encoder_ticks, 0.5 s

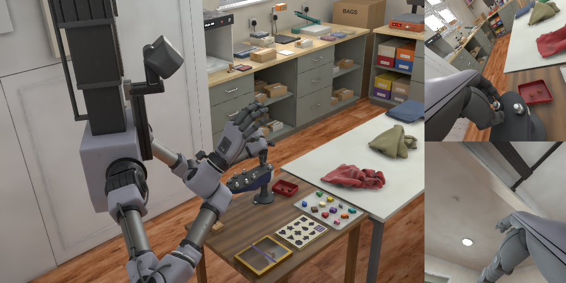R joints 14 71 139 -41 -36 125, 429 -272 720, 91 39 9, 0 -23 97, 96, tips 15 -12 123, 26 105 124, 5 106 125, -16 106 122, -40 102 103. L joints 36 4 75 -28 -92 58, 611 393 189, 1 -2 -100, -41 -91 2, 24, tips 15 -27 124, 22 -66 126, 5 -67 125, -11 -40 66, -27 -38 59. Torso joints 470. Base. Camera 178 -1334 1232, 10 88 -46, 99 -15 -7
2207,2858,3625,1581,1642,3471,96,15,-12,123,26,105,124,5,106,125,-16,106,122,-40,102,103,2460,2093,2897,1724,996,2713,24,15,-27,124,22,-66,126,5,-67,125,-11,-40,66,-27,-38,59,470,0,0,2048

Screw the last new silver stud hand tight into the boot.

2208,2855,3626,1585,1644,3466,96,15,-12,123,26,105,124,5,106,125,-16,106,122,-40,102,103,2715,2073,2412,1692,809,3363,24,15,-27,124,22,-66,126,5,-67,125,-11,-40,66,-27,-38,59,470,0,0,2048
